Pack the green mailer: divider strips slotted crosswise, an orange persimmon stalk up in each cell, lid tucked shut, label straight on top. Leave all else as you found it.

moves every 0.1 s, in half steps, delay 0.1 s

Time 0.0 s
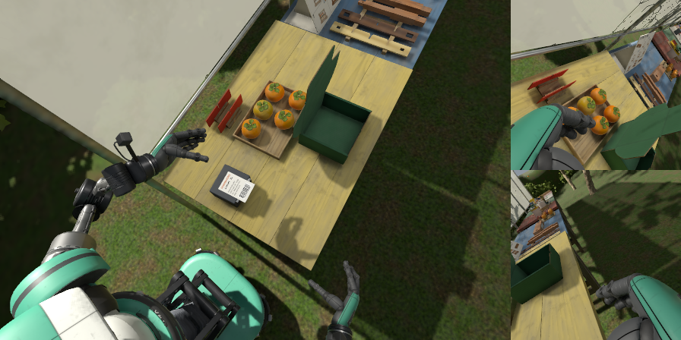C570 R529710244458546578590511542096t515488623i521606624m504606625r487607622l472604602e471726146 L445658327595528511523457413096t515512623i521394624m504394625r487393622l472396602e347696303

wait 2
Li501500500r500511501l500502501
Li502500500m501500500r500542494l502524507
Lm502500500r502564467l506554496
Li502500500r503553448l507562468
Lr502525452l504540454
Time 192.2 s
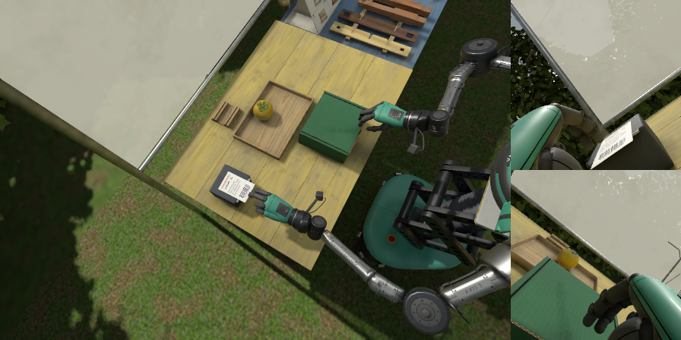C570 R573717367463591521422458546017t515527624i524558626m506560625r490540566l479539559e663694413 L478727308435567535560574469050t515486624i524421625m506420625r490460566l479461560e581688226

Rt500504500i500494500m500495500
Rt500504501i500495500m500495500
Rt499504500m500495500
Rt499505500m500496500
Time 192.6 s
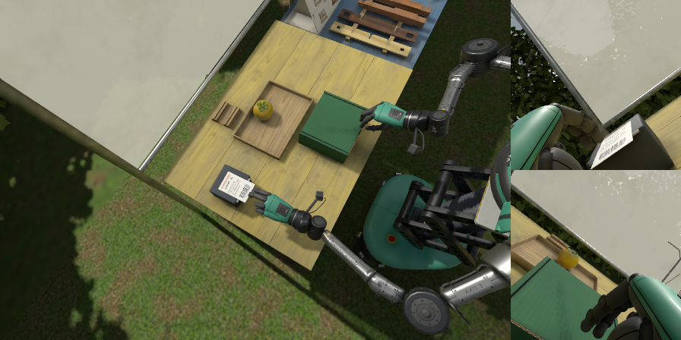C570 R573717367463591521422458546008t516531624i524553626m506555626r490540566l479539559e663694413 L478727308435567535560574469050t515486624i524421625m506420625r490460566l479461560e581688226

Rt500506500 L497500503t500496500i500503500m500502500
Rt500506500 L485500512501498502500t500494500i500505500m500505500
Rt500506500 L471500522i500505500e484508535
Rt500506500 L469502523501496502500t500495500i500505500m500504500
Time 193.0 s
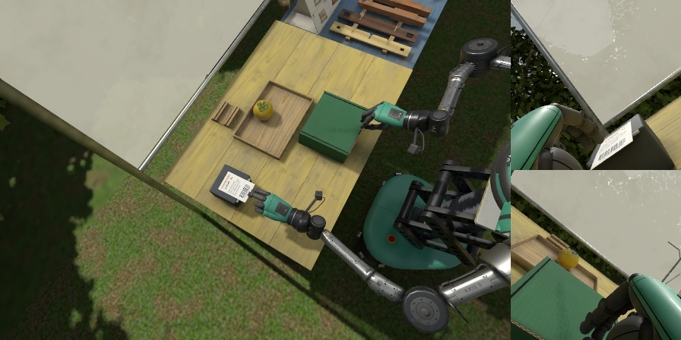C570 R573717367463591521422458546000t515537625i524551626m506551626r490540566l479539559e663694413 L476727309434567534559574469045t515483625i524423626m506422625r490460566l479461560e581689227

R500498500t500503499i499498499m500498499 L472502518t500496500i500505500m500504500
Rt501507497i499496498m500496498r500500498l500500499 L476504512t500496500i500505500m500504500
Rt501510496i498495498m500495497r500500497l500500497 L478502510t500496500i500506500m500504500
Rt500504499i499498499m500498499l501500497 L480504509t500496500i500506500m500504500
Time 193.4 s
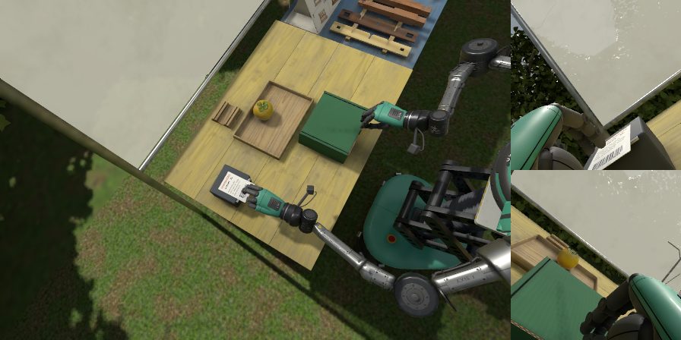C570 R573717367463591521422458546000t515541624i524550625m506550625r490540566l479539559e662694413 L470728313433566533559575470034t515478625i524429626m506428625r490460566l479461560e578691235

Rr500500497 L484504508t500496500i500506500m500504500
Ri500498499r500500497l500501498 L489502505t500495500i500506500m500504500
Rr500501498 L496500501t500495500i500506500m500504500
Lt500495500i500506500m500504500
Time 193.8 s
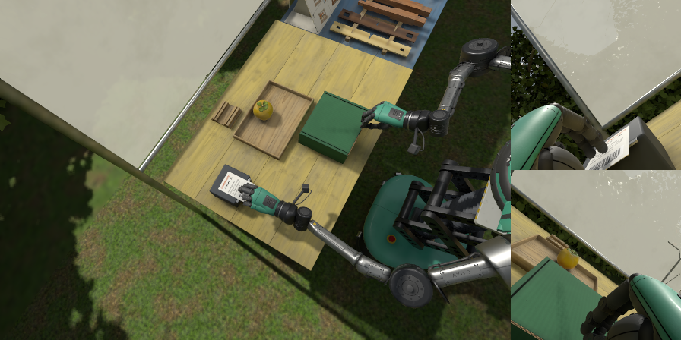C570 R573717367463591521422458546000t515541624i523550625m506550625r490540562l479539556e662694413 L467729314433566533559575470024t515473625i524436626m506433625r490460566l479461560e577693239

Rr500501499 Lt499495500i500506500m500504500
Lt499495500i500506500m500504500
Lt500495500i500506500m500504501
Lt500495500i500506500m500504501
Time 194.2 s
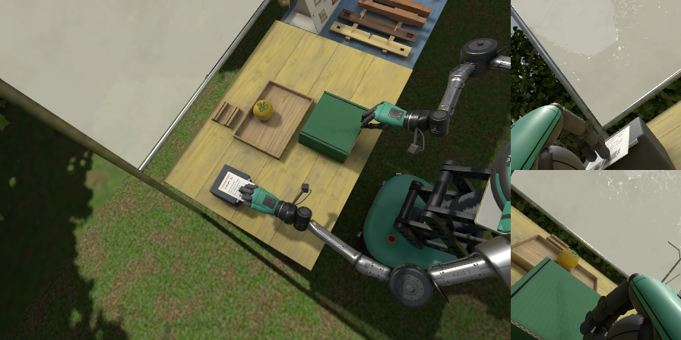C570 R573717367463591521422458546000t515541624i524550625m506550625r490541561l479540555e662694413 L467729314433566533559575470012t515467625i524444626m506437625r490460566l479461560e577693239

Lt500499499i499501499m500505500
Lm500506500
Lt500500499m500506499
Lm500506499
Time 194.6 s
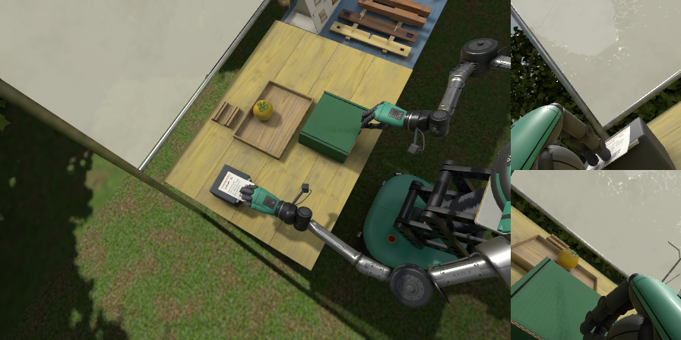C570 R573716367463591521422458546000t515541624i524550625m506550625r490541560l479540555e663694413 L467728314433566533559575470006t515465624i524445626m506443626r490460566l479461560e577693239

Lt500498500i500502500m500502499
Lt501493498i500504499m500503498r500500499l500500499
Lt501491498m500504498r500500497l501500497
R500500500 Lt501490497i499505498m500505497
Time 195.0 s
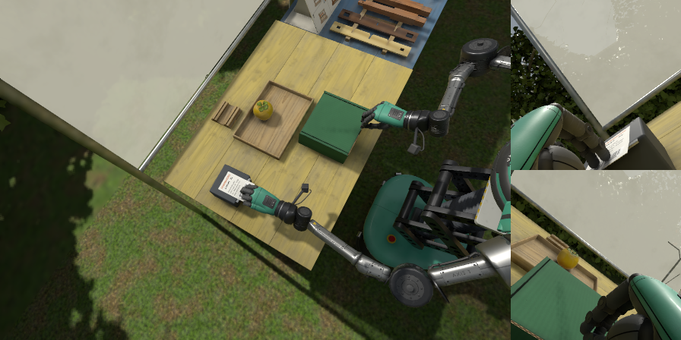C570 R573717367463591521422458546000t515541624i524550625m506550625r490541560l479540555e663694413 L467728314433566533559575470005t515466624i524446626m506445626r490460566l479461560e577693239

Lt501492498i498506498m499506497r500500497
L500504500499500498500i498507498m499507497r500500497l500500497
L500504500t501493498i498508497
Lr500500497
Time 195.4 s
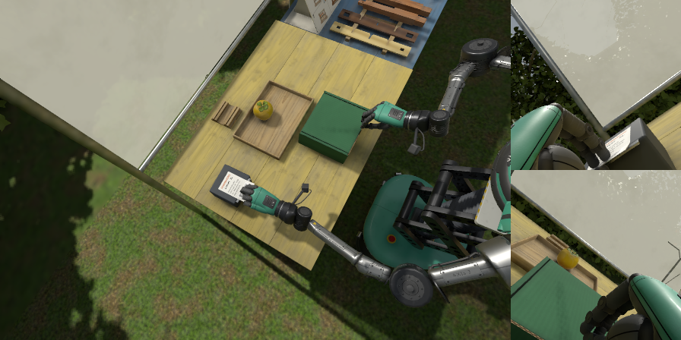C570 R573717367463591521422458546000t515541624i524550625m506550625r490541560l479540555e663694413 L467728314433566533559575470002t515462623i523446626m506445625r490460562l479461556e577693239

L500504500r500499497l501499498
L500502500l501499498
L498496501r500499498l500499498
L496488501r500499498l500499498
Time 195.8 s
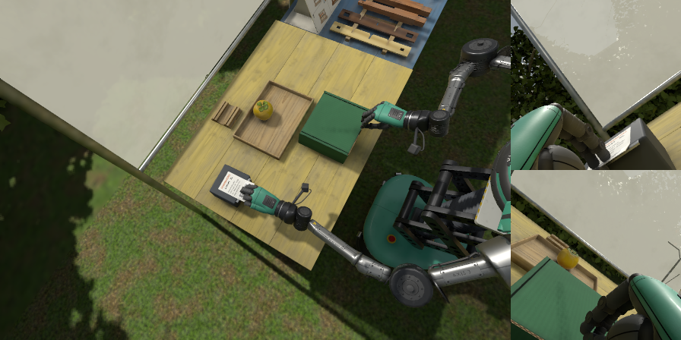C570 R573717367463591521422458546000t515541624i524550625m506550625r490541560l479540555e663694413 L467728315433566533559575470001t515462623i523447625m506446625r490459558l479460553e577692239

L497480503
L495472503
L495466503t501493498r499499499l500499499
L494458502
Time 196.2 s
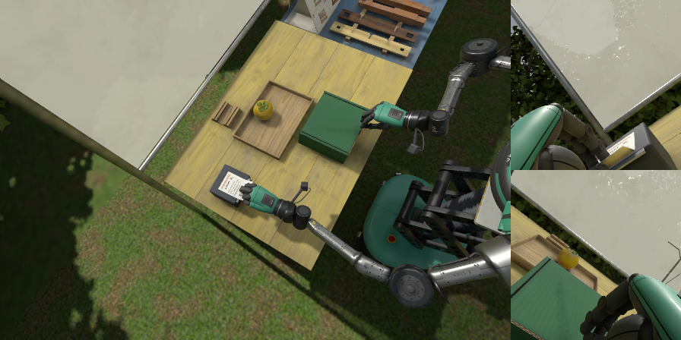C570 R573717367463591521422458546000t515541624i524550625m506550625r490541560l479540555e663694413 L466725315433567533560574470000t515461623i523449624m506448624r490459557l479459552e576690239

L496450501m500503499r499499499
L499432502t500493498
L498420501
L500424500e490448484
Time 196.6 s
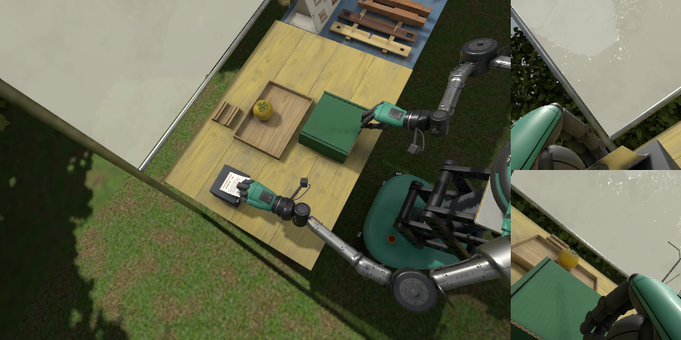C570 R573717367463591521422458546000t515541624i524550625m506550625r490541560l479540555e663694413 L465714315433567533560574470000t515461623i523449624m506448625r490458556l478458551e574684237

L500438500e493456487
L500462500e496474493
Le499492498
hold
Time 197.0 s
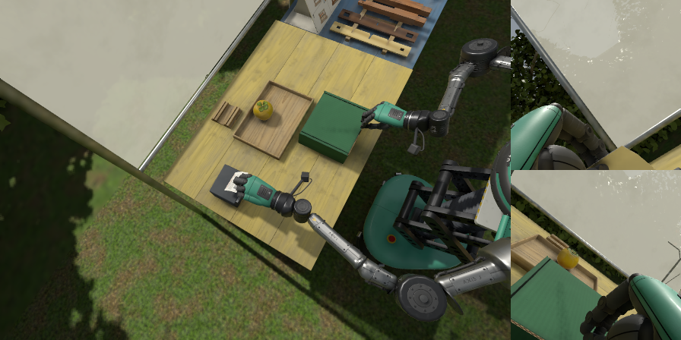C570 R573717367463591521422458546000t515541624i524550625m506550625r490541560l479540555e663694413 L465701315433567533560574470000t515460623i523449624m506448625r490458556l478458551e573675234

hold
hold
hold
L501498502
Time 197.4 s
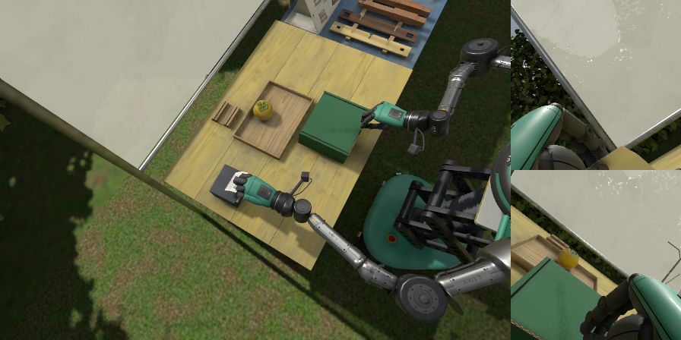C570 R573717367463591521422458546000t515541624i524550625m506550625r490541560l479540555e663694413 L465701315433567533560574470000t515460623i523449624m506448625r490458556l478458551e573675234

L501496502
hold
L500498500
hold
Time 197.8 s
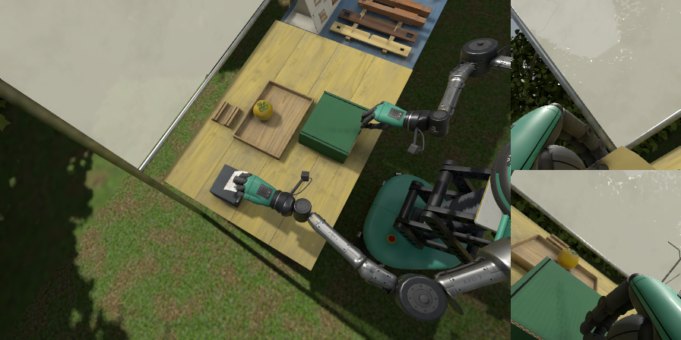C570 R573717367463591521422458546000t515541624i524550625m506550625r490541560l479540555e663694413 L465701316433567533560574470000t515460623i523449624m506448625r490458556l478458551e573675234

hold
R492496519501486496500 L530500519503500503500
R483492538500472494500 L560500538503502505500
R479488553500462494500 L582502553504502507500e508508483
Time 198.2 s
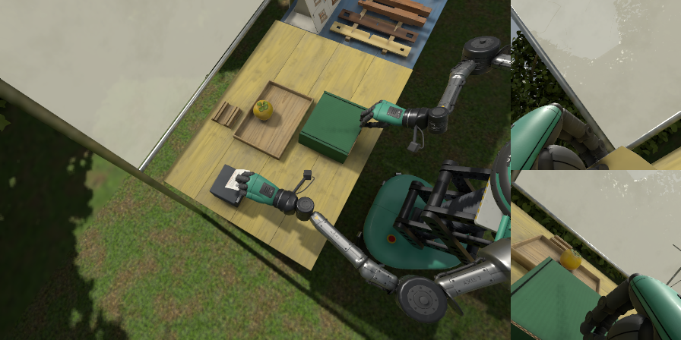C570 R572716369464591519418459541000t515541624i524550625m506550625r490541560l479540555e664693414 L469701318433566534559575471000t515460623i523449624m506448625r490458556l478458551e573676233

R476488558500456492500 L590500559504502507500
R473488561500452492500 L593502563504502507500
R471486561498452492500 L593502563504502507500
R471488561498452492500e531446525 L593504563504504507500
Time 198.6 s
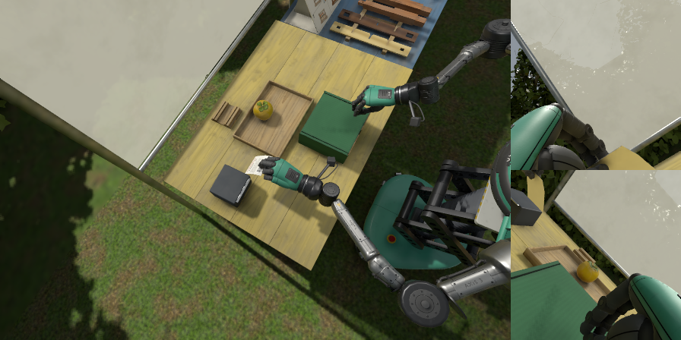C570 R566714381465593508408464513000t515541624i524550625m506550625r490541560l479540555e675685422 L487701330430561537554579472000t515460623i523449624m506448625r490458556l478458551e575678231

R473486563500452492500 L593502563504504507500
R473486563500452492500 L593502563504502507500e496520524
R471486563498454492500 L595504562504502507500e495522528
R469486562498456492500 L593502563504502509500e495524534
